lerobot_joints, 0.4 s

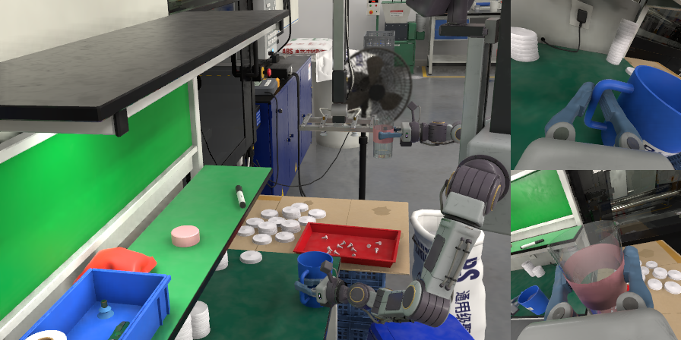R joints 77 93 84 115 -16 -4 83, 468 -338 381, 91 42 0, 42 -91 1, 69. L joints 9 29 124 82 -48 7 37, 470 209 93, 100 0 -9, 0 -100 2, 4. Torso joints 458. Base. Camera -236 1458 937, 53 -78 -33, -84 -55 -4
{"right_j1.pos": 77.4, "right_j2.pos": 93.4, "right_j3.pos": 84.3, "right_j4.pos": 114.7, "right_j5.pos": -16.3, "right_j6.pos": -4.4, "right_j7.pos": 82.8, "right_grip.pos": 96, "left_j1.pos": 8.8, "left_j2.pos": 29.3, "left_j3.pos": 124.5, "left_j4.pos": 82.4, "left_j5.pos": -47.7, "left_j6.pos": 7.0, "left_j7.pos": 37.0, "left_grip.pos": 5, "t1.pos": 457.7, "forward.pos": 0.0, "left.pos": 0.0, "turn_left.pos": 0.0}

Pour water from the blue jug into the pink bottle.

{"right_j1.pos": 77.5, "right_j2.pos": 93.4, "right_j3.pos": 84.4, "right_j4.pos": 114.7, "right_j5.pos": -16.3, "right_j6.pos": -4.5, "right_j7.pos": 82.8, "right_grip.pos": 44, "left_j1.pos": 5.5, "left_j2.pos": 34.1, "left_j3.pos": 124.3, "left_j4.pos": 97.1, "left_j5.pos": -50.7, "left_j6.pos": 12.8, "left_j7.pos": 35.2, "left_grip.pos": 0, "t1.pos": 457.8, "forward.pos": 0.0, "left.pos": 0.1, "turn_left.pos": 0.0}
